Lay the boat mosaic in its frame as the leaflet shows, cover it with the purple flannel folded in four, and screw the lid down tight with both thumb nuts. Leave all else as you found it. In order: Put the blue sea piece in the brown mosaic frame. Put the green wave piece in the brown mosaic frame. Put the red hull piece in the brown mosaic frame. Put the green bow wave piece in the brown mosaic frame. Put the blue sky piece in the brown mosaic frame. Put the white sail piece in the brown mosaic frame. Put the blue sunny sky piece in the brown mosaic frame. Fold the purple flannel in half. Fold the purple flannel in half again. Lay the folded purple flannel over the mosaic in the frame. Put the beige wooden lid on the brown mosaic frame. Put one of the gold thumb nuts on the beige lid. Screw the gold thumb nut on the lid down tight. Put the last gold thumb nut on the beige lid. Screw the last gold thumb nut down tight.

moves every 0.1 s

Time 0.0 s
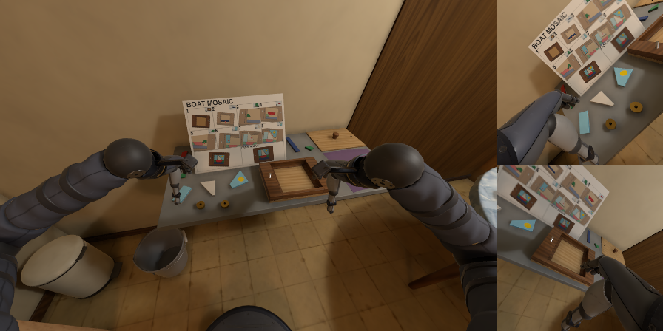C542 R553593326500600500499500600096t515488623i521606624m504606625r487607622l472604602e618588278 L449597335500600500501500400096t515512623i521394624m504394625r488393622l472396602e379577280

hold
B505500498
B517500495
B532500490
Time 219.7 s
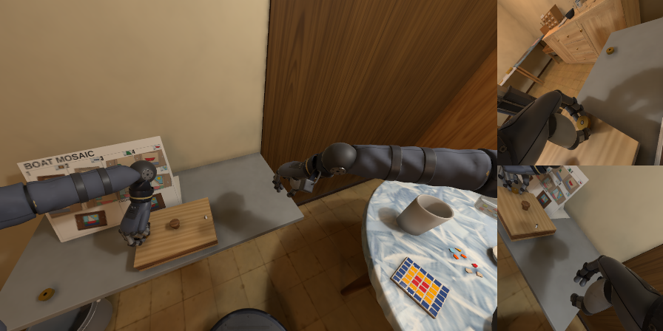C542 R530609338500600500428500570020t515529624i524564625m506564625r490540566l478539560e619545288 L411636314500600500524500597020t517471624i523435625m505436625r490457556l478458551e375562281

hold
hold
L501499499500505500500i498510497m501511496
L502500499500510500500
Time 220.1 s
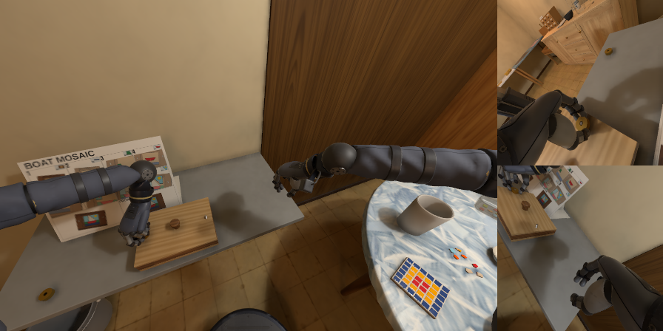C542 R530609338500600500428500570020t515529624i524565625m506564625r490540566l478539560e619545288 L410636314500600500526500596020t515471624i524438625m506435626r490457556l478458551e376562281

L502500499500511500500e503495505
L502499499500511500500
hold
L501500499500503500500
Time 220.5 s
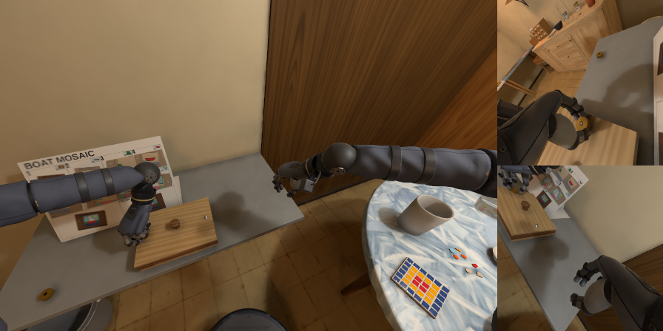C542 R530610338500600500428500570020t515529624i524565625m506564625r490540566l478539560e619545288 L410636314500600500538500592020t516472624i523437625m507436626r490457556l478458551e376560282

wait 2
Lt495489496i499505498m500505498
Lt500499500i500500501m500501500
Lt500501500i500498500m500498500
Lt499503500i500497500m500497500
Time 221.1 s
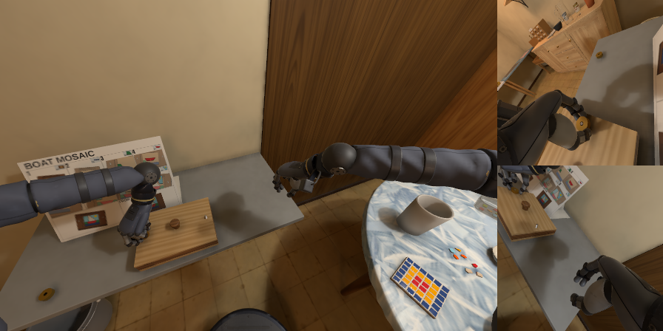C542 R530610338500600500428500570020t515529624i524564625m506564625r490540566l478539560e619545288 L410636314500600500539500592023t518473624i523436626m507435626r490457556l478458551e376560282

L501500500t498503500i500496500m500496500
Lt498505500i500494500m500494500r500501502l500501501
Lt498504500r500504503l501503503
Lt499502500r500502506l500501504
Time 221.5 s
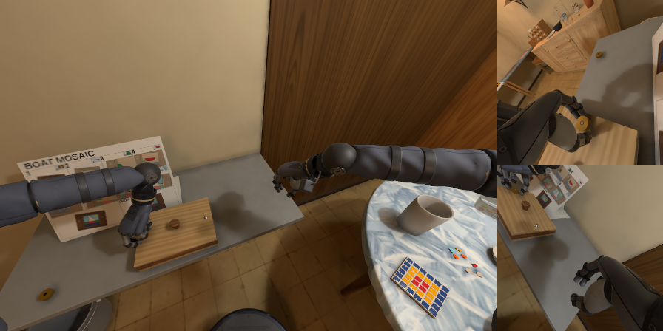C542 R530610338500600500428500570020t515529624i524565625m506564625r490540566l478539560e619545288 L411636314500600500539500592033t516478624i523430626m507429626r490459557l478459552e376560282

Lt499500500r500501504l500501503
Lr500500503l500501506
L500500500500494500500m500501500r500500502
L501500500500484500500r500500502
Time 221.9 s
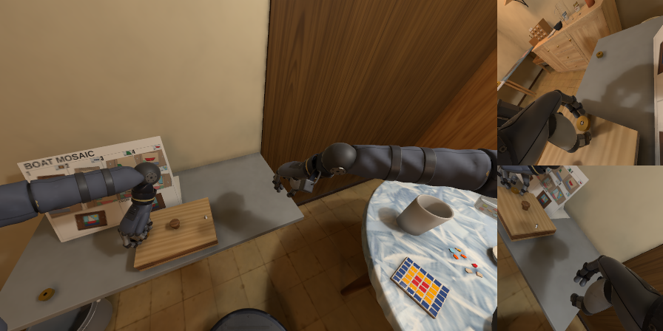C542 R530610338500600500428500570020t515529624i524564625m506564625r490540566l478539560e619545288 L411636314500600500539500592035t515478624i523429625m507428626r490460562l478461557e376560282

L501500500500471500500r500500502
L501500500500457500500r500500502
L501500499500450500500r500500502
L500500499500448500500r500500502
